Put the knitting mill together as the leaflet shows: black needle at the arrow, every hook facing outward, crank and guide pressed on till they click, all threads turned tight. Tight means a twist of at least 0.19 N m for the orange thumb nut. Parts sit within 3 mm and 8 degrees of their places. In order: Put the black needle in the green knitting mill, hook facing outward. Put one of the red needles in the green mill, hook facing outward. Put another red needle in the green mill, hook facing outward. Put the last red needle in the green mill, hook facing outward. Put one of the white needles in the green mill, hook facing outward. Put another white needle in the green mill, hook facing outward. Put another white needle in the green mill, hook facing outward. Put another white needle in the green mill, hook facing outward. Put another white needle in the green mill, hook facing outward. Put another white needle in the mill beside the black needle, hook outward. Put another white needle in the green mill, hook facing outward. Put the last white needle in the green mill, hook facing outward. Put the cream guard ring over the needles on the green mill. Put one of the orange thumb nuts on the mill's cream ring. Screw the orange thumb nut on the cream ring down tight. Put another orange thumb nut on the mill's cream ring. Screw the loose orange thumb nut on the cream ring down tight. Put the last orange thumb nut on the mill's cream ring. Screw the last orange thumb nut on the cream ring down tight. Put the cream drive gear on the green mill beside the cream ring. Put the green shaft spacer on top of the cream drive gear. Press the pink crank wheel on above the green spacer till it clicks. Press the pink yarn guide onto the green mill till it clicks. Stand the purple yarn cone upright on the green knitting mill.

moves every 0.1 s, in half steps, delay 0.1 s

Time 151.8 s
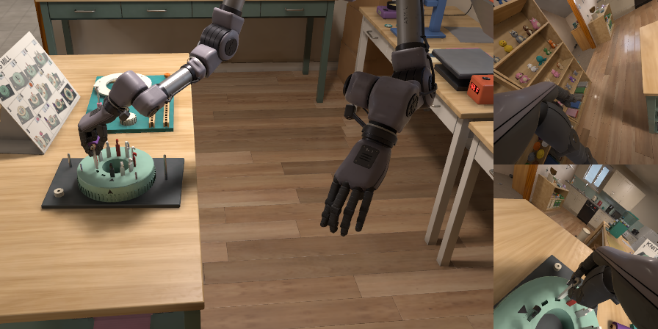C533 R397705576494600497401494487000t515540624i521554625m505545562r488543556l472540551e485643633 L552656451500600500562500578096t515512623i526395624m505394625r484394622l460398603e602633538

hold
hold
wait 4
R503502500500500503500
R504506502496502505500t504510497i499489495
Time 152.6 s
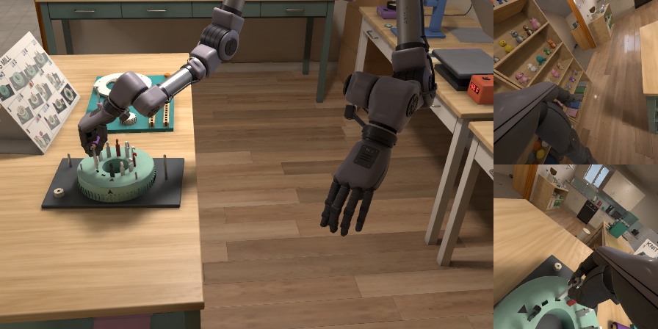C533 R397705576494600497401493487000t515540624i521554625m505545562r488543556l472540551e485643633 L552655451500600500562500578096t515512623i526395624m505394625r484394622l460398603e602633538

R505510504495502506500
R504510502
R503512500
R499510498
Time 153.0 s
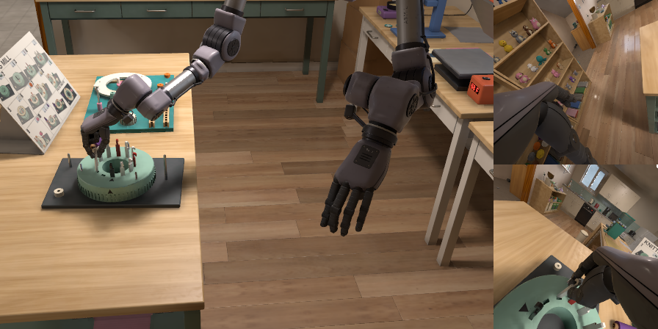C533 R398707576490599495401490489000t515539624i521554625m505545562r488543556l472540551e486644635 L552656452500600500562500578096t515512623i526395624m505394625r484394622l460398603e602633538

R499510498
R501514502
R501500502
hold
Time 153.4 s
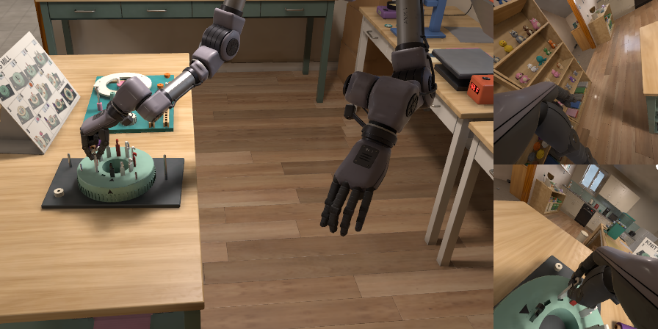C533 R398708576490599494401489488000t515539624i521554625m505545562r488543556l472540551e486643634 L552655451500600500562500578096t515512623i526395624m505394625r484394622l460398603e602633538

hold
hold
Ri499491496
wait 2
R501492502
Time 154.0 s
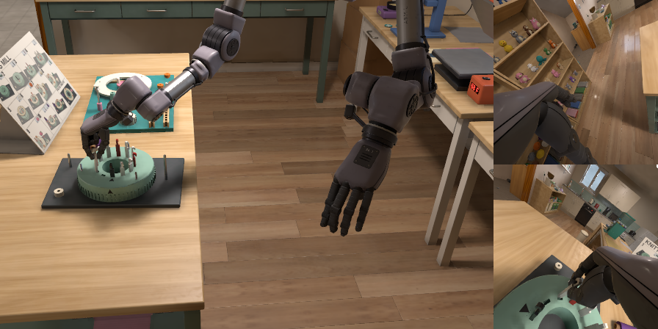C533 R398707576490599494401490488000t515539624i521554625m505545562r488543556l472540551e486643634 L552655451500600500562500578096t515512623i526395624m505394625r484394622l460398603e602633538

R501484502
R501486502
hold
R500498500
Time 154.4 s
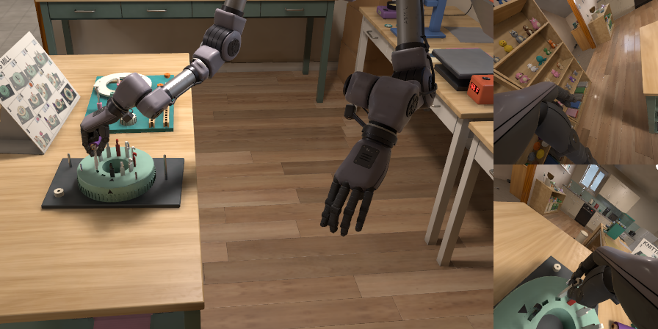C533 R398705576490599494401490488000t515539624i521554625m505545562r488543556l472540551e487644635 L552655451500600500562500578096t515512623i526395624m505394625r484394622l460398603e602633538

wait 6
R500500497
hold
hold
Rt502511496i499491497
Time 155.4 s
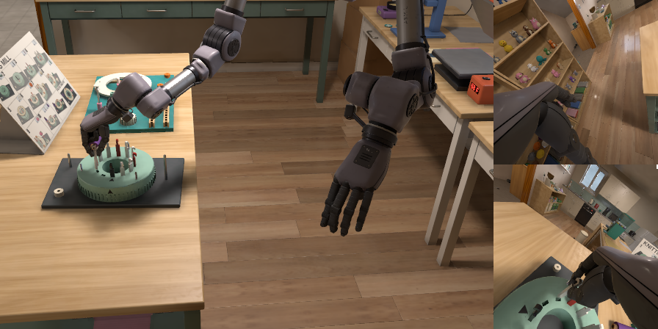C533 R398705576490599494401490488000t515539624i521554625m505545562r488543556l472540551e487644635 L552655451500600500562500578096t515512623i526395624m505394625r484394622l460398603e602633538

hold
hold
R500504500504498499500
R500506500510494500500
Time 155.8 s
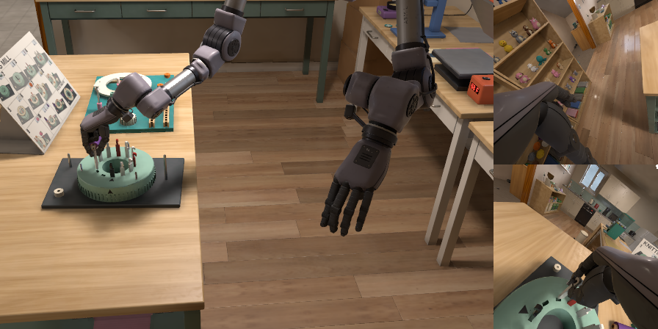C533 R398705576490599494401490488000t515540624i521555625m505545562r488543556l472540551e487644635 L552656451500600500562500578096t515512623i526395624m505394625r484394622l460398603e602633538

R502510499
R503512500
R501512502
R500512500
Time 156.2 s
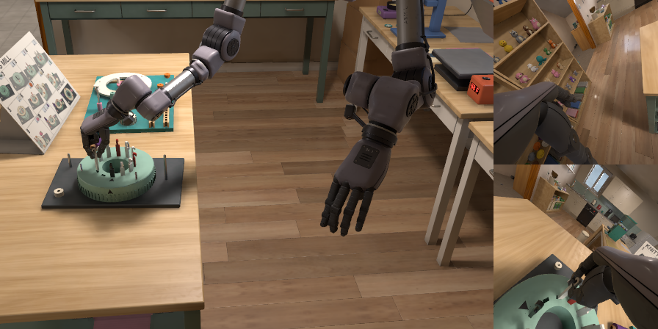C533 R398707576490600499402490485000t515540624i521555625m505545562r488543556l472540551e486643634 L552656451500600500562500578096t515512623i526395624m505394625r484394622l460398603e602633538

R500512500
R501514502
R501498502
Rt504509497i499489495
